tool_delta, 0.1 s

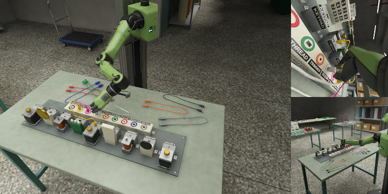R -287 707 712, -63 74 24, -42 -5 -91, 13, tips 15 27 124, 15 67 125, 6 44 72, -10 40 66. Base. Camera 796, -1 66 75, 100 1 0

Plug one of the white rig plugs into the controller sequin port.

R500500499500500500497t500503500i500496500m500500503r500500500 B500500500
